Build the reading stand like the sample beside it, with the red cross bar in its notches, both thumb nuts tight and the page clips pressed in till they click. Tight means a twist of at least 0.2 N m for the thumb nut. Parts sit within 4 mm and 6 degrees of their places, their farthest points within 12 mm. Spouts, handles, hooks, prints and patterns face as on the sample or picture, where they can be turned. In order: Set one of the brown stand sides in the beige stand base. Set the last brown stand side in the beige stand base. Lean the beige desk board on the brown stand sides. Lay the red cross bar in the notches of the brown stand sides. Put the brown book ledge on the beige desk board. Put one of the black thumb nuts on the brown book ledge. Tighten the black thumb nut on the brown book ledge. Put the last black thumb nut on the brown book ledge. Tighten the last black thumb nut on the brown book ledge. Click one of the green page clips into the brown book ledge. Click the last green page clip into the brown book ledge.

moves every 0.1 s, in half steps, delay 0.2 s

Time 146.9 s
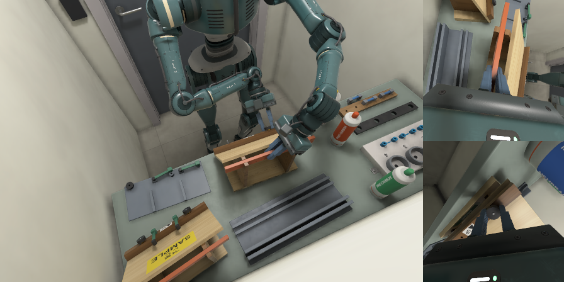C558 R539694378526559423586450491027e459654385 L529664334445581482469500595009e581622416

R502500499529562416500
R502500499531562415500
R502500499531564415500
R502500499530564418500e490536556
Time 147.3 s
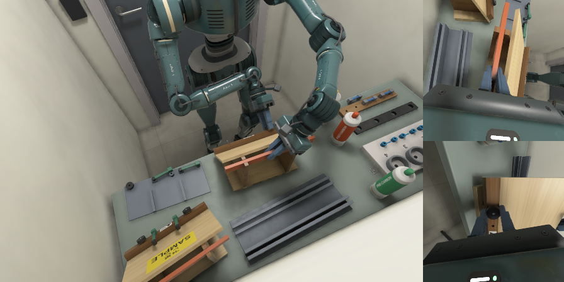C558 R539694378526558423521419445027e454667398 L529664334445581482469500595009e581622416

R500500500530562418500
R500500500529562416500
R500500500531564415500
R500500500532564417500e500526563
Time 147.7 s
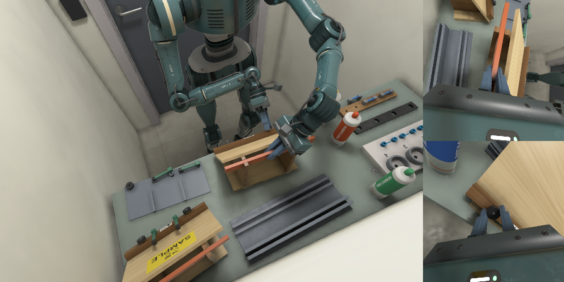C558 R539694378526558423448441438027e452675411 L529664334445581482469500595009e581622416

R500500500530562418500
R499500498529562416500
R499500498529564416500e508516563
R499500498529564416500e507508534
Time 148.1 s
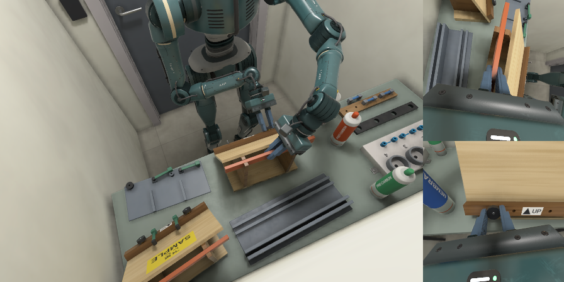C558 R539694378526559424406498466027e452680425 L529664334445581482469500595009e581622416

R499500498530566418500e504502509
R497502500530564418500e502500499
R497502500527560427500e503500500
R497502500524550440500e503500498
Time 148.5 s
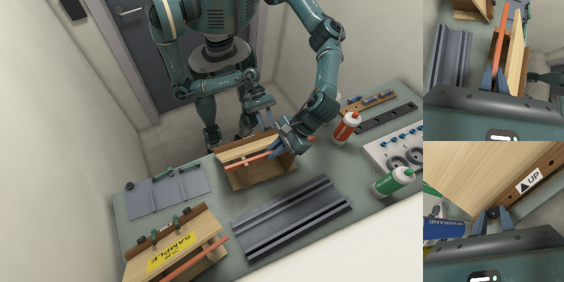C558 R539694377527559424417555513027e452681429 L529664334445581482469500595009e581622415

R497502500517532461500
Re502500499
R497502500505508494500
hold
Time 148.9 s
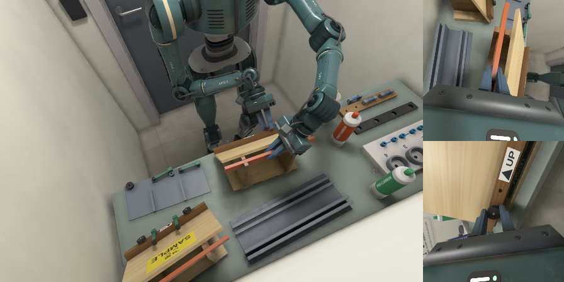C558 R539694377527558423440573534027e452681429 L529664334445581482469500595009e581622415

hold
R497502500505504497510
R497502500503504498508
hold
hold
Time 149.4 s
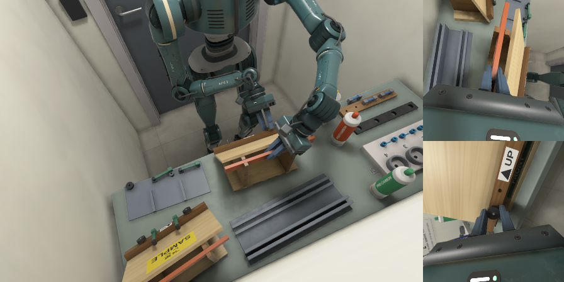C558 R538694377527559424441573535032e452681428 L529664334445581482469500595009e581622416

R501500502
R498494511
R492484520502500499507
R486478525e490500497
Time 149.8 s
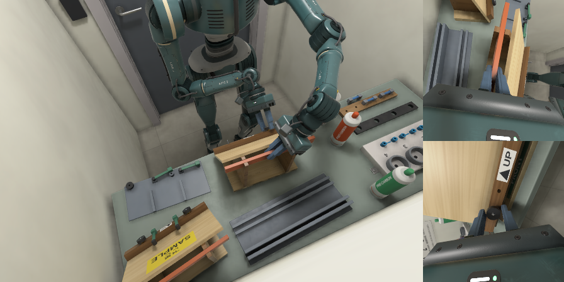C558 R538694378526559424442573537035e452681429 L529664334445581482469500595009e581622416

R476478522501500502500e483498490
R455478505502498506500e464498486
R429478489504494512500e444494483
R407480472508488521500e426488471
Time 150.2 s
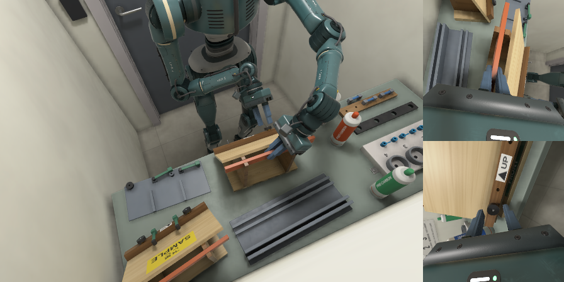C558 R534689382526560424442572537042e448681428 L529664334445581482469500595009e581622416

R396484463512482528500e419480461
R391490459513480530500e413472456
R392492458513478530500e407464455
R394496457513478530500e406452456
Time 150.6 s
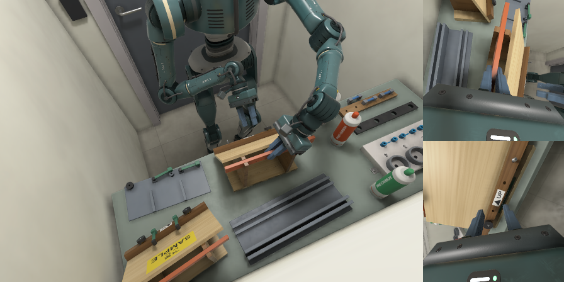C558 R515685376524568431428560534042e431677421 L529664334445581482469500595009e581622416

R393498455515476529500
R393502455517476527500
R393502455517474527500
R393506455517474527500
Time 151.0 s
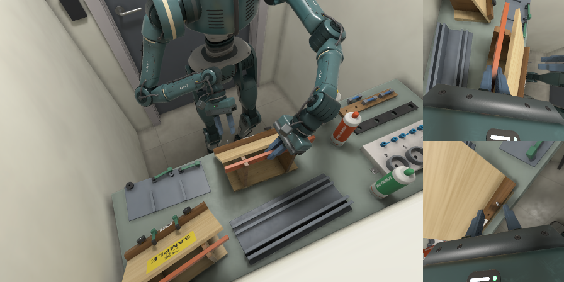C558 R492684367520579441412541525042e410665413 L529664334445581482469500595009e581622416

R395508454517472525500e409404485
R396510456518472522500e418398491
R393510455518472522500
R394512457519472521500
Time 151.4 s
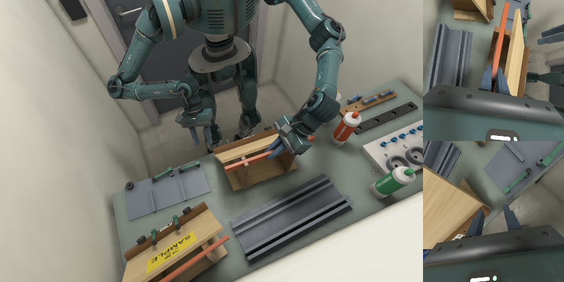C558 R470685358515588454403522510042e391646410 L529664334445581482469500595009e581622416

R394514457520470518500
R394514457519468516500
R394516457519468516500
R397516457520468515500
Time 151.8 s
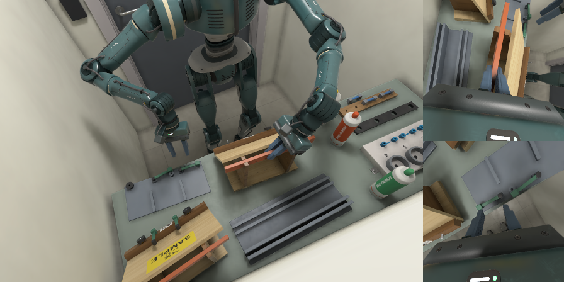C558 R448687348510594468401508491042e382627410 L529664334445581482469500595009e581622416

R398518459522468514500
R397520457521468512500
R396522460520466511500
R398524462520468511500
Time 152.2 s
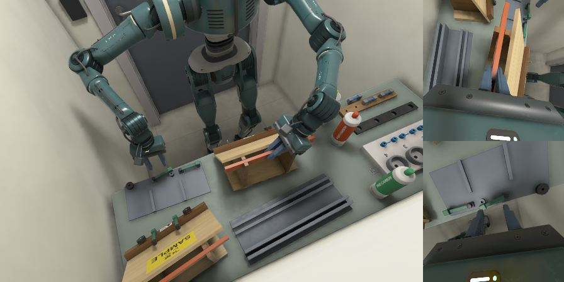C558 R429690340506598481404501472042e381624410 L529664334445581482469500595009e581622416

R403524463519472509500
R422524469513480505500
R442522477
R469526487501496502500
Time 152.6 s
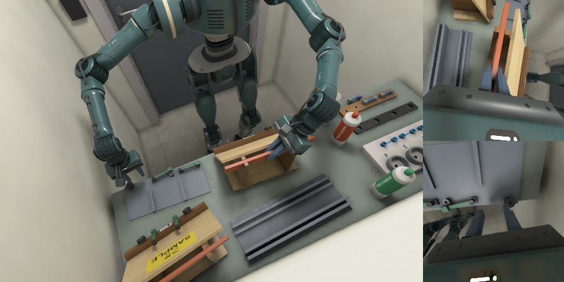C558 R406695331502600497413501450042e387630404 L529664334445581482469500595009e581622416

R489526495
R500518500
hold
hold
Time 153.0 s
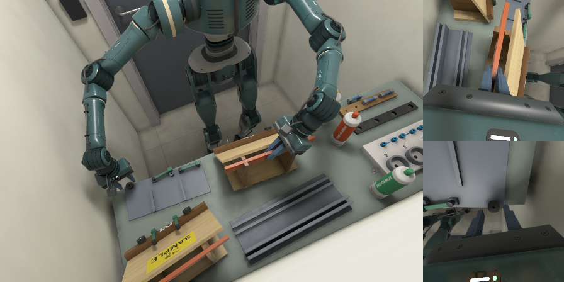C558 R400700329502600499415501448042e388633403 L529664334445581482469500595009e581622416

hold
R499512498
R500526497
R500532497
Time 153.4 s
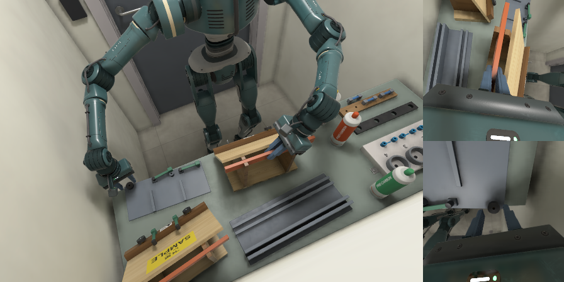C558 R400701329501600498415500448042e389633403 L529664334445581482469500595009e581622416

R502526499
R500516500498500501500
hold
hold
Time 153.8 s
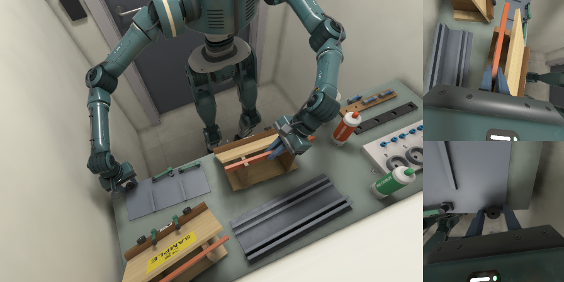C558 R400707329501600498415500448042e390636402 L529664334445581482469500595009e581622416

R500500500500500500460
R500500500500500500460
R500500500500500500460
hold
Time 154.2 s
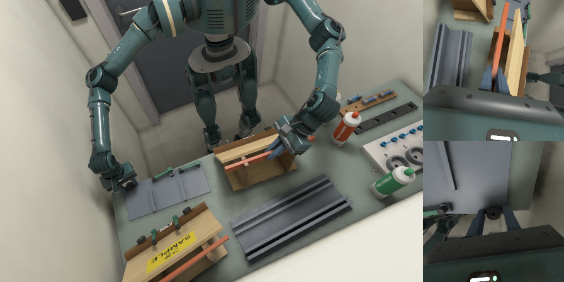C558 R400707329501600498415500448031e390636403 L529664334445581482469500595009e581622416

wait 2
R500498500
R500490500
R500478500
R499458498
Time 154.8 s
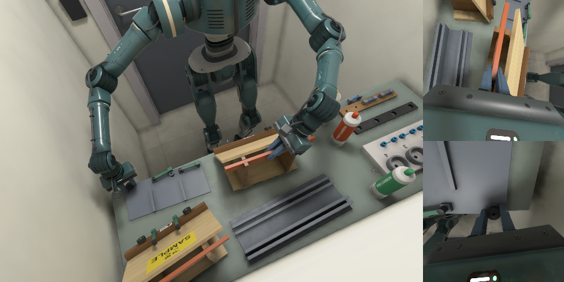C558 R400706329501600498415500448027e390635403 L529664334445581482469500595009e581622416

R499444498
R500450500
R500466500
R500484500
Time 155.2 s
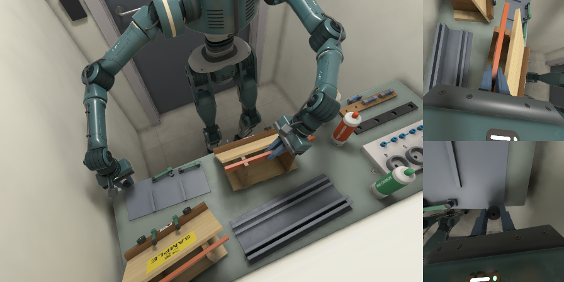C558 R400697329501600497415499448027e387631403 L529664334445581482469500595009e581622416

hold
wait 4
R500502497
hold
hold
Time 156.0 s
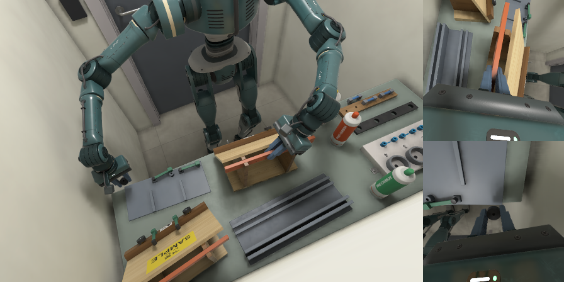C558 R400694329501600498415500448027e387630403 L529664334445581482469500595009e581622416

hold
R509496506
R522490514
R543486526492494499500
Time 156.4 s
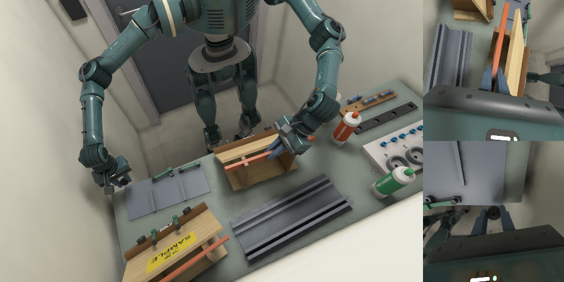C558 R400694329501600498415500448027e387630403 L529664334445581482469500595009e581622416

R565484537484488494500
R584488544477482494500
R595494545474478494500
R600502545471478493500
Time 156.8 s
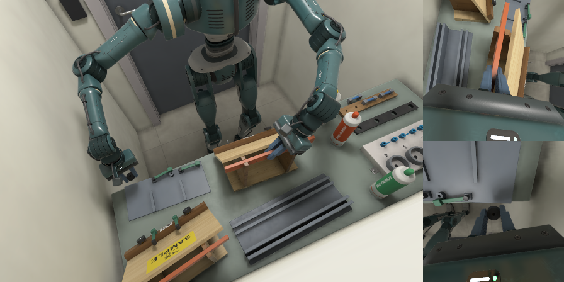C558 R410691334503599490418496443027e381621409 L529664334445581482469500595009e581622416

R601506544471478493500
R601508544469478495500
R603508543469478495500
R601508544469478497500
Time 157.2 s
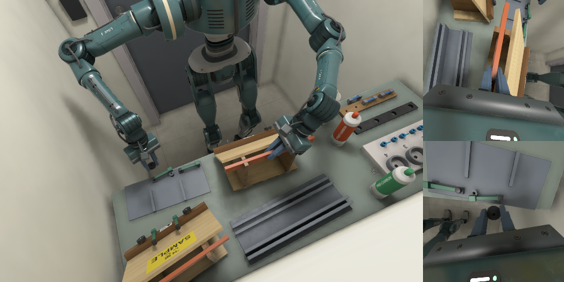C558 R432692344509595470428486433027e378614412 L529664334445581482469500595009e581622416

R600508542467478499500
R600504542467480501500
R601498544467480501500
R601494544467482501500
